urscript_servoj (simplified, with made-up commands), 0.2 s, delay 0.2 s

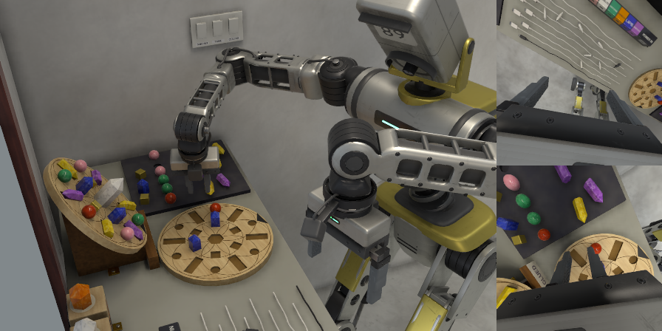R joints 72 73 -78 112 -100 101 -17, 357 -381 891, -15 -20 -97, -82 57 1, 31. L joints 128 38 -109 83 -62 99 -137, 470 210 1129, 0 0 -100, 0 -100 0, 110. Torso joints 386. Base. Camera 931 624 1728, -49 -67 -56, -80 60 -3
right: servoj([1.2616, 1.2802, -1.3690, 1.9541, -1.7540, 1.7583, -0.3027])
right: rq_move(184)
left: servoj([2.2287, 0.6579, -1.9047, 1.4509, -1.0755, 1.7216, -2.3965])
left: rq_move(0)
set_torso([0.386])
set_base([0.000, 0.000, 0.0000])

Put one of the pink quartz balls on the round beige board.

right: servoj([1.2260, 1.4802, -1.3292, 1.7812, -1.7104, 1.6024, -0.6639])
right: rq_move(163)
